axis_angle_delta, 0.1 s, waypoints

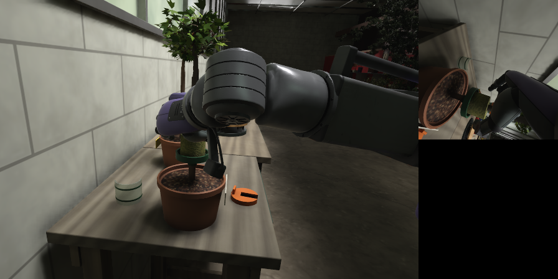R 676 166 1039, 2 -84 -54, 100 1 1, 43, tips 15 3 122, 15 89 122, 7 34 81, -8 30 71, -18 31 64. Base. Camera 507 595 1180, 27 -92 -29, -95 -30 5

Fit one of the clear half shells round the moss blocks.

position: -0.5 1.6 0.6; rotation: -0.68 0.11 -0.72 0.9; gripper: 5.3; thumb: 0.0 -0.8 0.0; index: 0.0 0.7 -0.2; middle: -0.1 0.2 0.5; ring: -0.1 0.2 0.6; little: 0.0 0.1 0.3
base: 0.0 0.0 0.0
